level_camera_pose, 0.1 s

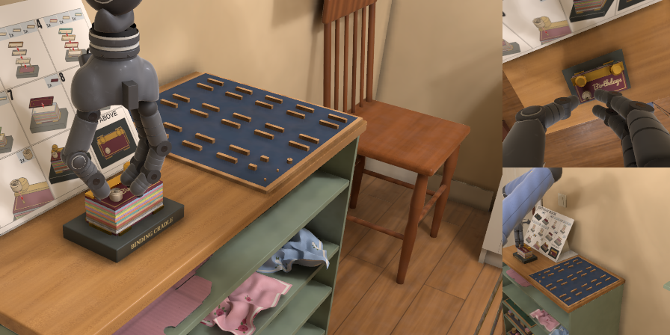R -146 447 792, 0 100 0, 82 0 58, 23, tips 0 -24 177, 15 22 178, -15 22 178. Camera 1346, 3 46 89, 100 -7 0
R463612448500600500582500558023t500500500i500500500m500500500

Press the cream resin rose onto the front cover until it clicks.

R463613448500600500582500558024
